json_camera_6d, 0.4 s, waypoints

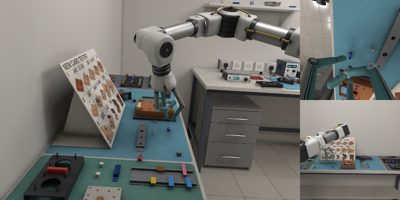R 65 69 911, 13 79 60, -92 -12 36, 39, tips 0 -18 200, -36 -21 140, -15 9 200. Base. Camera 398, 6 -95 -31
{"arm": {"position": [0.065, 0.069, 0.911], "rotation": [-0.363, 0.604, -0.710, -0.923, -0.125, 0.365], "gripper": 0.039, "thumb": [0.000, -0.018, 0.200], "index": [-0.036, -0.021, 0.140], "middle": [-0.015, 0.009, 0.200]}, "base": [0.000, 0.000, 0.000]}

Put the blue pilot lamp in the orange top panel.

{"arm": {"position": [0.070, 0.080, 0.893], "rotation": [0.318, 0.795, -0.516, -0.948, 0.282, -0.151], "gripper": 0.038, "thumb": [0.000, -0.018, 0.200], "index": [-0.036, -0.021, 0.140], "middle": [-0.015, 0.009, 0.200]}, "base": [0.000, 0.000, 0.000]}
